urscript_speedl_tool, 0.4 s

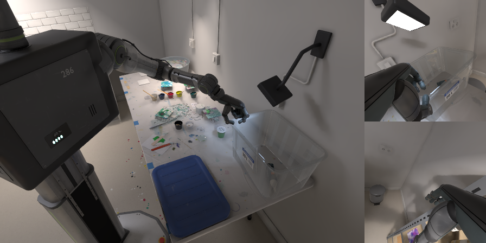R -212 219 -43, 0 100 0, 91 0 -41, 114, tips 18 -13 147, 25 124 148, 5 125 149, -15 125 145, -33 123 122. L 226 636 794, 10 96 -27, -99 10 -1, 6, tips 20 -39 128, 21 -73 130, 8 -52 88, -12 -48 78, -25 -46 71. Camera 903, -4 60 80, 100 7 0

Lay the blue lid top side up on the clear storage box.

speedl(in_tool([0.001, -0.001, -0.001, 0.00, 0.00, 0.00]), a=5) # right
rq_move(0) # right
set_thumb([0.000, 0.000, 0.000]) # right
set_index([0.000, 0.000, 0.000]) # right
set_middle([0.000, 0.000, 0.000]) # right
set_ring([0.000, 0.000, 0.000]) # right
set_little([0.000, 0.000, 0.000]) # right
speedl(in_tool([-0.001, -0.001, 0.001, 0.00, 0.00, 0.00]), a=5) # left
rq_move(236) # left
set_thumb([0.000, 0.006, 0.008]) # left
set_index([-0.003, -0.008, 0.013]) # left
set_middle([0.000, 0.000, 0.007]) # left
set_ring([0.000, 0.000, 0.000]) # left
set_little([0.000, 0.000, 0.000]) # left
